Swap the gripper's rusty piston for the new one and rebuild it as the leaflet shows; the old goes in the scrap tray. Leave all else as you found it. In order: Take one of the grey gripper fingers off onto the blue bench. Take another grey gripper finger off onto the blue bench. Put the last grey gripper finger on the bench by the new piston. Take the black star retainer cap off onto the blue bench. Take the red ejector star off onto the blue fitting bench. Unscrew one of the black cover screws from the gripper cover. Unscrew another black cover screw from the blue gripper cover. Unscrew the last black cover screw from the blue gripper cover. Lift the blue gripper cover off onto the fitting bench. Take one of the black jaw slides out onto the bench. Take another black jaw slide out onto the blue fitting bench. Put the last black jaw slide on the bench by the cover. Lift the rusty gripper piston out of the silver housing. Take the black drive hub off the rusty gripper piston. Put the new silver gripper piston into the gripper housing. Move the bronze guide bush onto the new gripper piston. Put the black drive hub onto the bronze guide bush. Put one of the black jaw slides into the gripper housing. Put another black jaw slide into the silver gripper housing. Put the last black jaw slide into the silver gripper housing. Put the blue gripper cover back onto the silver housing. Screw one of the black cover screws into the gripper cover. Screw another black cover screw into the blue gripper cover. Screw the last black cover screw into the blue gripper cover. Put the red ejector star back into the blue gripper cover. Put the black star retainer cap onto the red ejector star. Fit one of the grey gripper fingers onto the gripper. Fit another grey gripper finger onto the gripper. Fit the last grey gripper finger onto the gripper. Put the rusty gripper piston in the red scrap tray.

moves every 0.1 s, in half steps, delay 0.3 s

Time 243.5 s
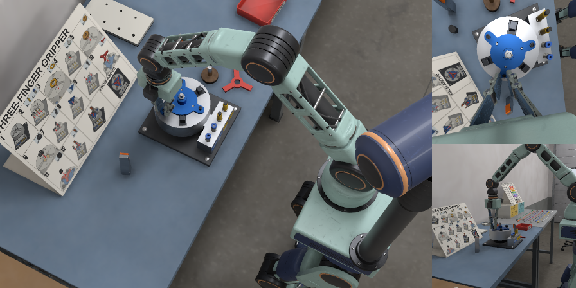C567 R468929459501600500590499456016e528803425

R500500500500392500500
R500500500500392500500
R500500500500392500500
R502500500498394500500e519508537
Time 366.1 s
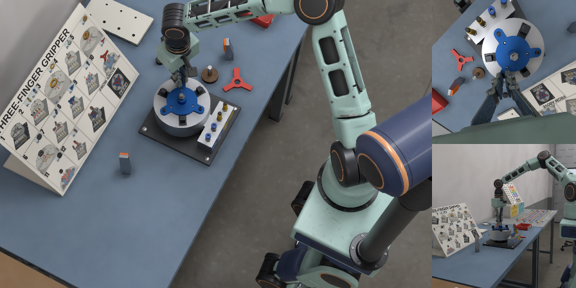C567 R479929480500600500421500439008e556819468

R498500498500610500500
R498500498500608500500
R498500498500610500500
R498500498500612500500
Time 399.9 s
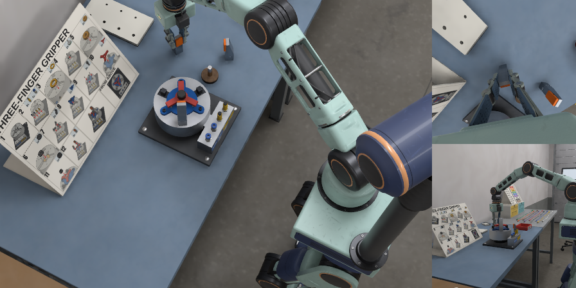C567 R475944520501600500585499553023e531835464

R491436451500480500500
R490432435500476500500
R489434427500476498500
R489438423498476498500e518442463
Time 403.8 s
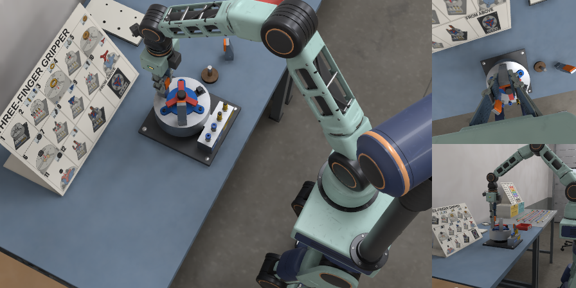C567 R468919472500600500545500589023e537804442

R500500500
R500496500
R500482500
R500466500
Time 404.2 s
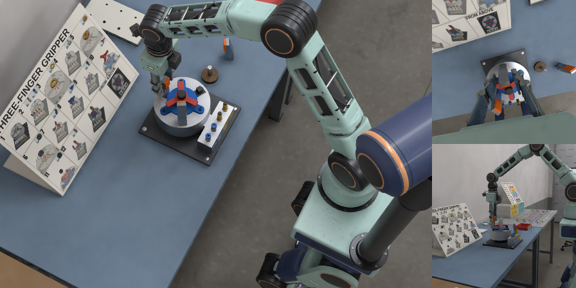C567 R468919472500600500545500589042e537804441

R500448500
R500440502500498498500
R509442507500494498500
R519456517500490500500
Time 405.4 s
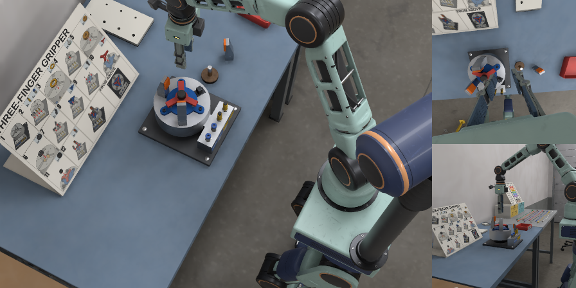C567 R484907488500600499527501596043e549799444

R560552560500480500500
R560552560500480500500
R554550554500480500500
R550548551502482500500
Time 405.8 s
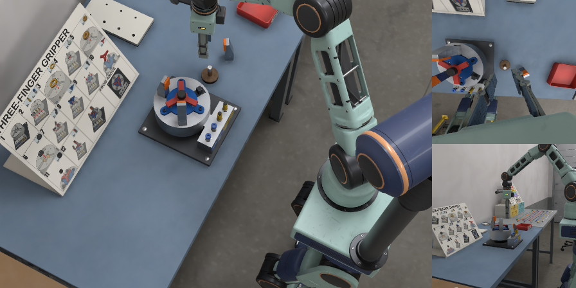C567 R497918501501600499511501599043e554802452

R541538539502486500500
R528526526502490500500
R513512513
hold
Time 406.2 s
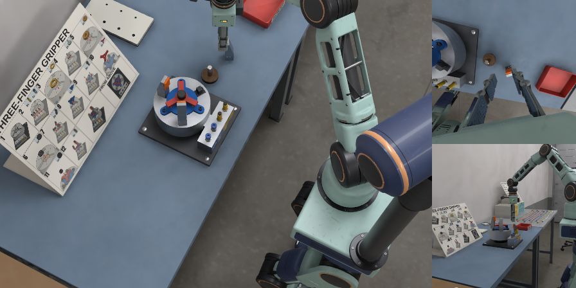C567 R509929513501600499497501600043e559808461

R500500500500500500500
hold
hold
R500512500500502500500
R502526500500504500500
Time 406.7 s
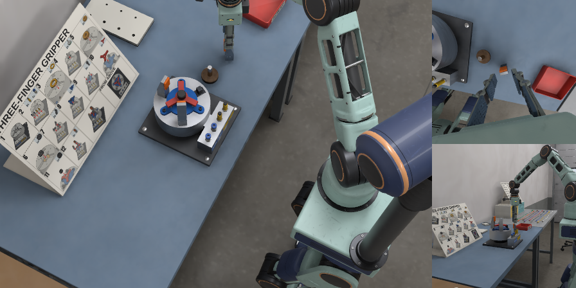C567 R511931515501600500494500600043e561810463

R502542500500504500500
R500550500
R500544500
R500530500
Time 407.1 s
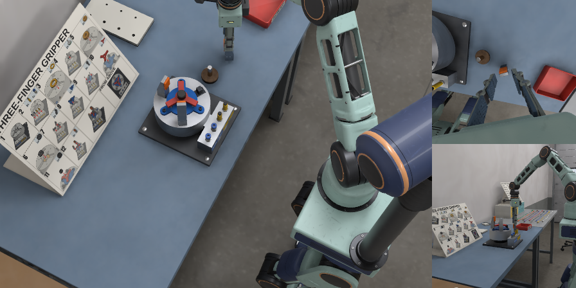C567 R512935515501600499496501600043e560812464

R502516500
hold
hold
R500500500500500500460
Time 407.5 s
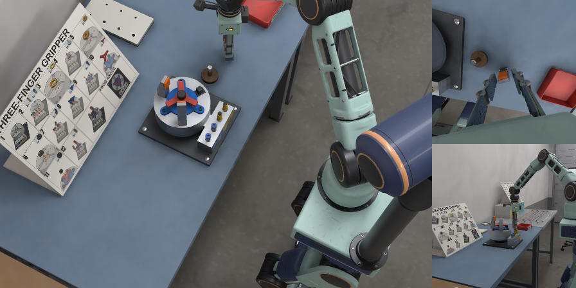C567 R512943515501600499496501600043e558816467

R500500500500500500460
R500500500500500500460
R500500500500500500464
hold
hold
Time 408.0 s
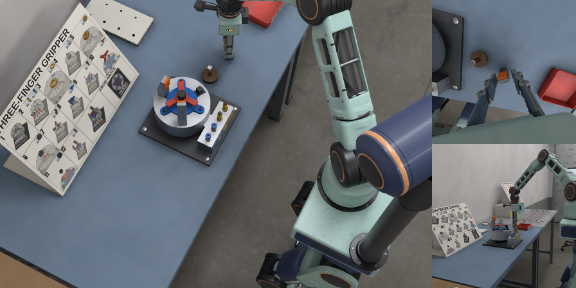C567 R512944515500600500496501600036e558816467

hold
hold
R500482500500496500500
R498462496500494500500e515482491
R493442484500488500500
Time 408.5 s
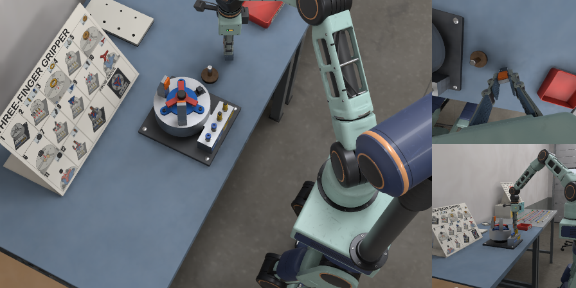C567 R512944515500600499496501600023e558816467

R486430469500482500500
R475426454500478500500
R470430440500476500500
R465438434498476500500
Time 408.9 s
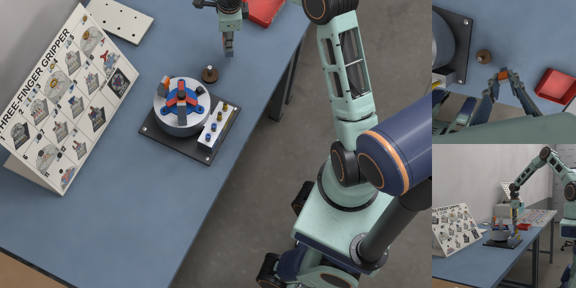C567 R511935513500600500489500599023e560813465

R463442428498474498500
R461448424498474498500
R461456420498476500500
R461464420498476500500
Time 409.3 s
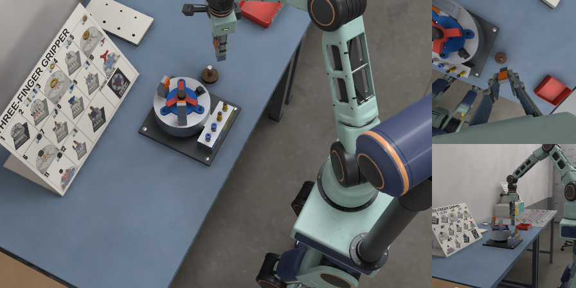C567 R504920500500600500472500596023e562802455

R461470420500476500500
R465484432500480500500
R472498448498486500500
R484512469498490500500
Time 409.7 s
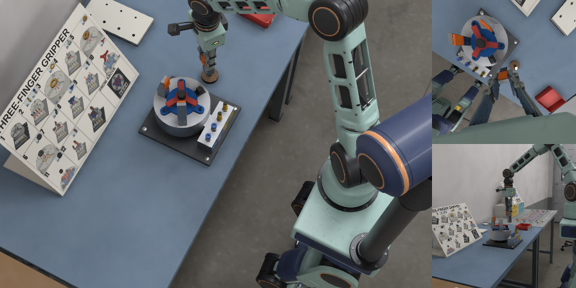C567 R496911483500600500454500589023e561796446

R493520486
R500516496
R500506500
hold
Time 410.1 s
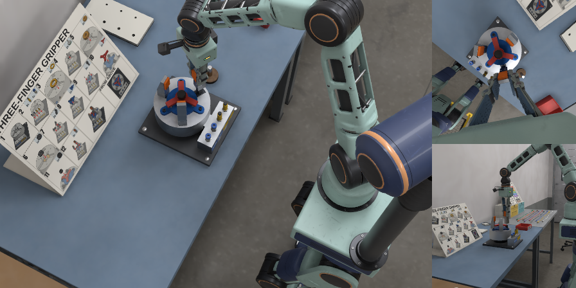C567 R491911474501600500446500584023e558794442

hold
R500500500
R500502500
R500506500
R500508500
R500508500
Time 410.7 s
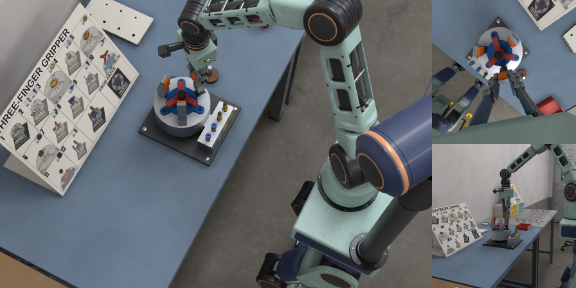C567 R491913473500600500446500584023e558795443

R500508500
R500510500
R500510500
R500510500
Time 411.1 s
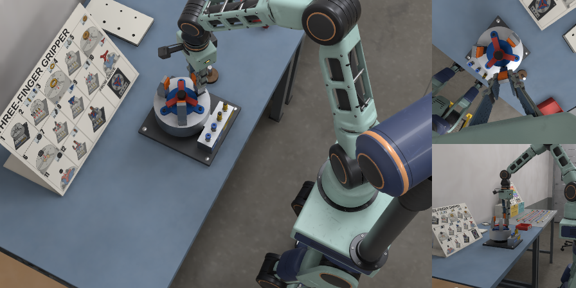C567 R491914473500600500446500584023e557795444

R500510500
R500510500
R500508500
R500508500
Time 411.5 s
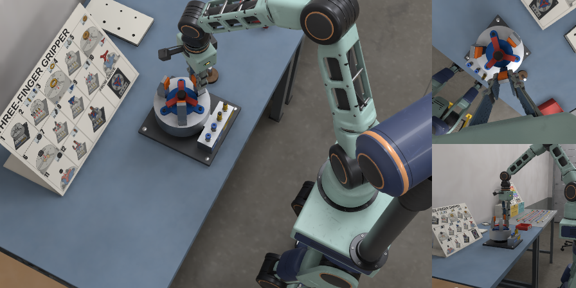C567 R491917473500600500446500584023e556796444

R500510500
hold
R500510500
hold
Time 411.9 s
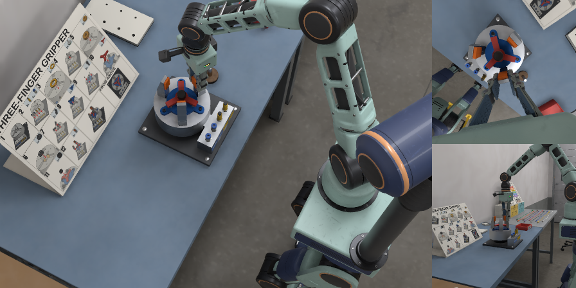C567 R491918473500600500446500584023e556797445

hold
R500504500
R500502500500500500519
hold
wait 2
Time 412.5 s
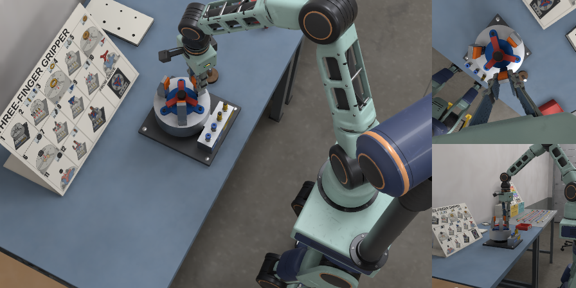C567 R491918473500600500446500584023e556797445

hold
hold
R500498500
hold
R500496500
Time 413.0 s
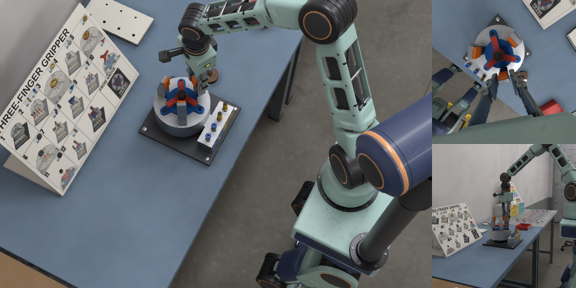C567 R491919473500600500446500584037e556797445

R500480500
R500462500e516490493
R500444500
R500436506500502500500
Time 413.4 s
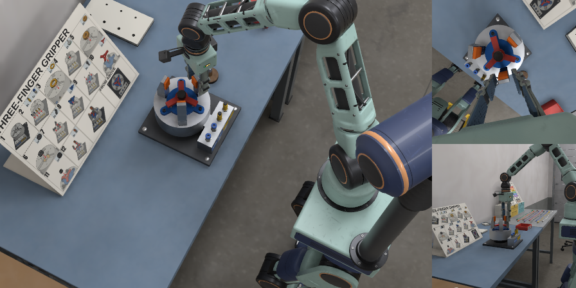C567 R491918473500600500446500584043e556796445

R505444518500506498500
R510460533498510498486
R520490559498512500500
R525518576500514500500
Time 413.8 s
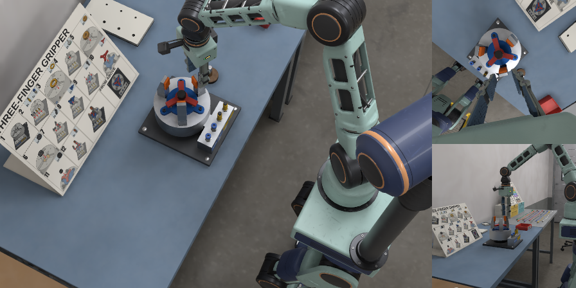C567 R491908474500600500446500584043e560793442

R526546580500518500500
R523568575500520500500
R520584561500520500500
R515594541502518500500
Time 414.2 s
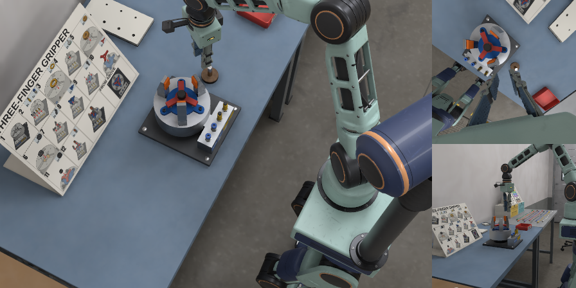C567 R494904485501600500454501589029e561795445

R505598522502518500500
R500594506502516500500
R500576500502512502500
R500552498502510502500
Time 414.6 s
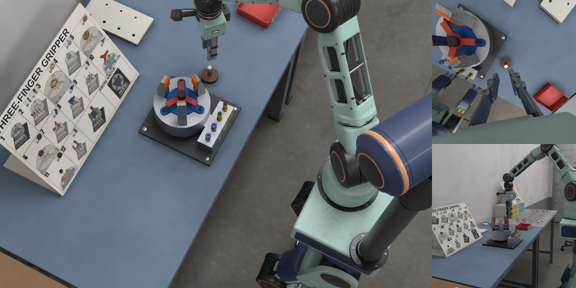C567 R499921498501600499467502594029e558804456

R500524500
R500508500
hold
hold
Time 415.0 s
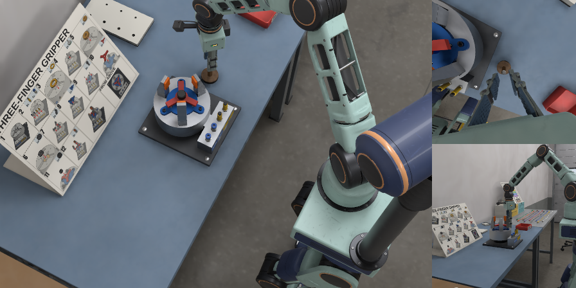C567 R499938499500600499477501597029e553811461

R500512500
R500524500
R498530500
R498524500
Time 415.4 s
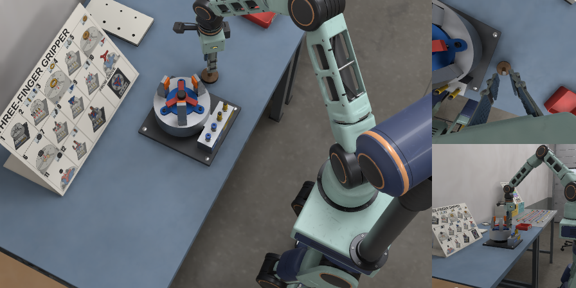C567 R499939499500600499477501597029e553811461

R500514498
hold
R500500500
R500500500500500500472
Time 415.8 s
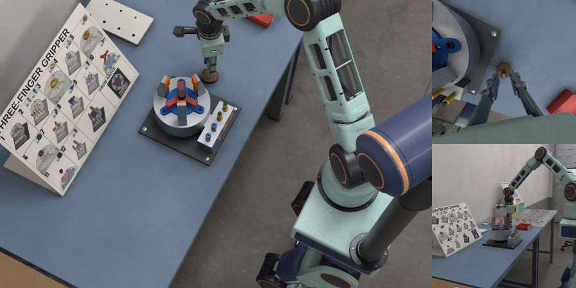C567 R499944499500600499477501597029e551814463

R500500500
hold
hold
hold
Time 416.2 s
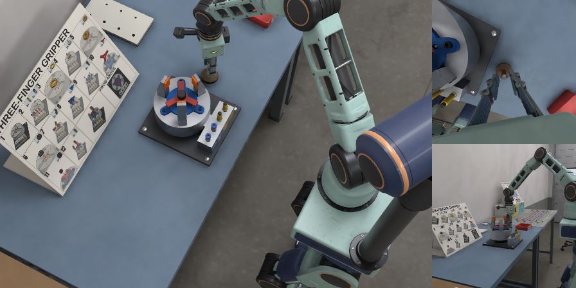C567 R499945499500600499477501597028e551814463

hold
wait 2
R502486506500502500500
R509472515500508500500
R525464536500516500500
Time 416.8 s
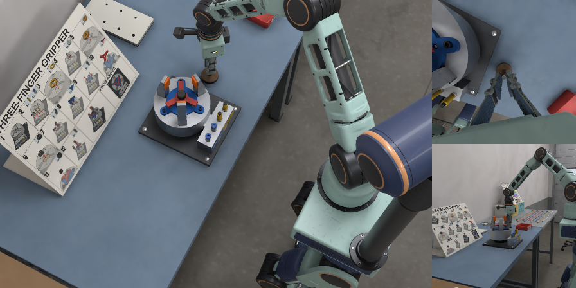C567 R499945499500600499477501597013e551814463

R538464558500522500500e533496510
R549466577500528500500
R556472584500532500500
R558478588500532500500
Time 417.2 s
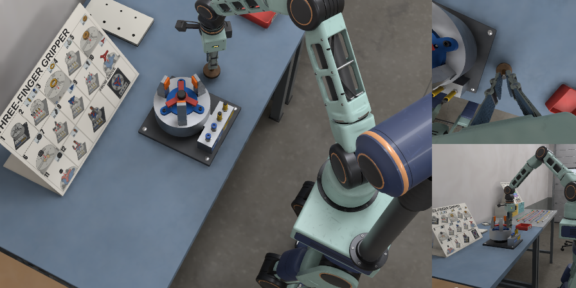C567 R501940503500600500483500599013e553812462

R558482588502532500500
R558484588502532500500
R558486588502532500500
R560488590500532500500
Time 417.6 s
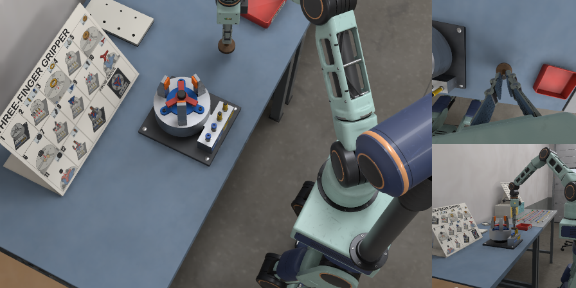C567 R512934520500600499506501600013e560814466

R560492590500530500500
R558498586502530500500
R552504581502530500500
R538512560502522498500
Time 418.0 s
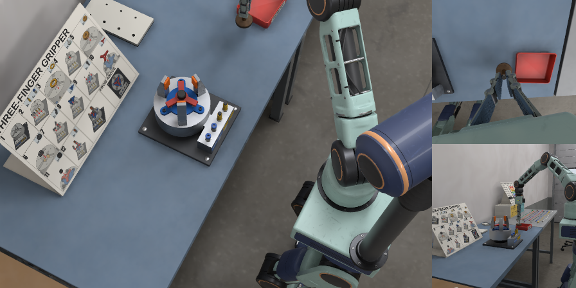C567 R525931540500600499530501596013e564821472

R525518538502514498500
R511512517502508500500
hold
R500498500
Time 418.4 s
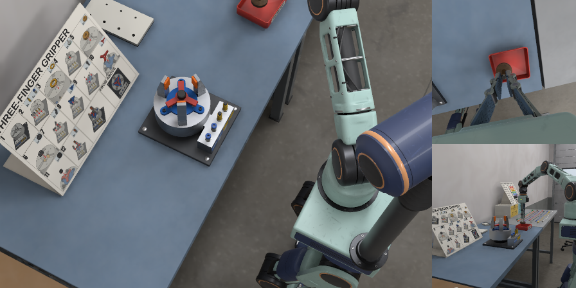C567 R536932556500600498548501588013e566834479

hold
R500500500
R500502500
R500508504
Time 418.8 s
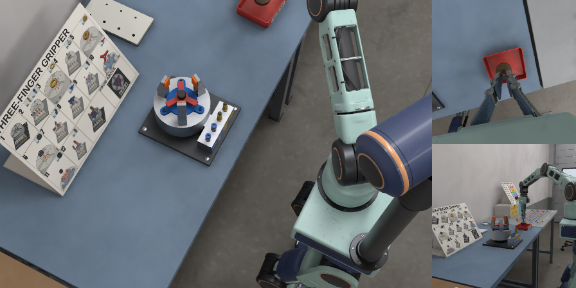C567 R537933559500600499551500586013e566836480

R501518508
R501530508
R500536504
R500534500502500500500
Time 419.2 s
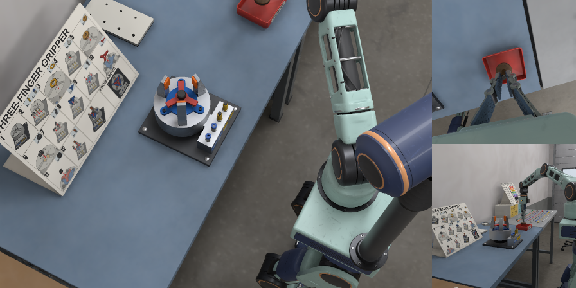C567 R538934559500600499551501586013e566837481

R500528500
R500520500
R500514500
hold
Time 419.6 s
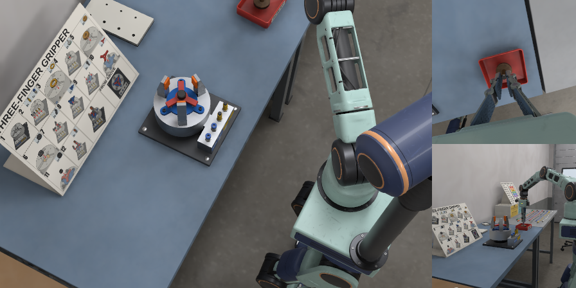C567 R538941560500600499551500586013e565842482

hold
R500504500500500500515
hold
hold
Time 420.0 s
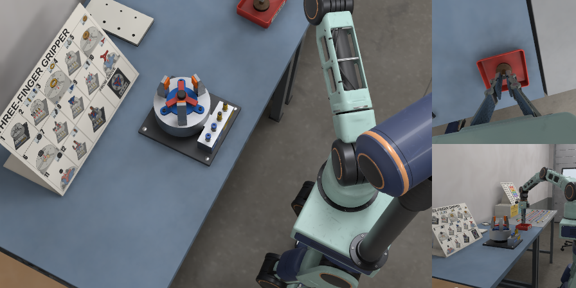C567 R538944560500600500551500586013e565843483

hold
hold
hold
R500488500
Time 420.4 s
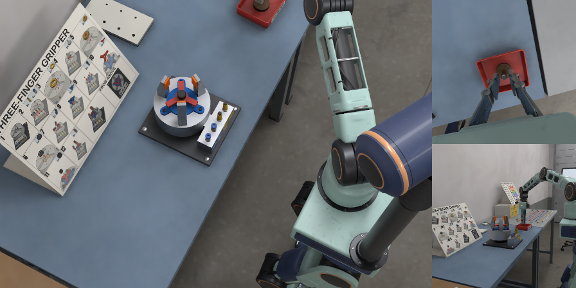C567 R538945560500600500551500586028e565843483

R500472500
R500450500
R500428500
R500426500500500500540
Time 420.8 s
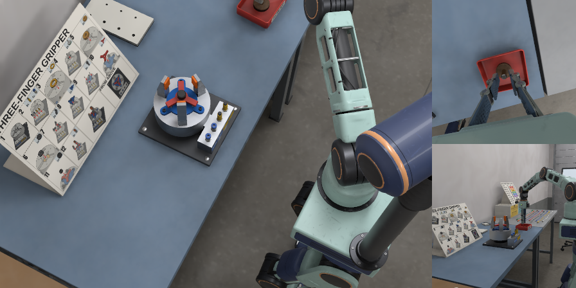C567 R538943560500600500551500586028e565842483

R500440500498500500540
R500464500498500500540
R500486500500500500538
hold
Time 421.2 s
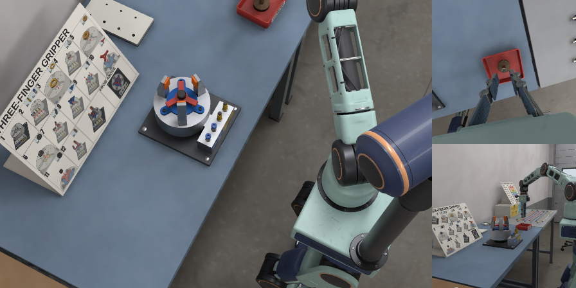C567 R538929560500600500551500586036e566836480

hold
hold
R500500500
hold
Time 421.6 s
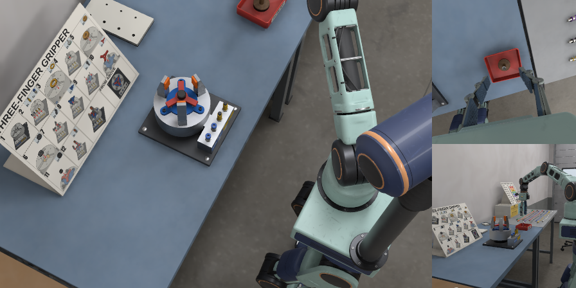C567 R538926560500600500551500586080e566834480

hold
hold
hold
hold
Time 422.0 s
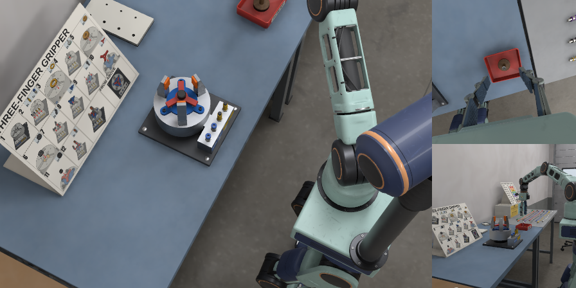C567 R538926560500600500551500586080e566834480

hold
hold
hold
hold
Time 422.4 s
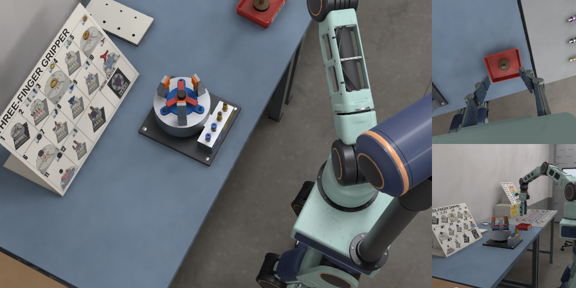C567 R538926560500600500551500586080e566834480

done
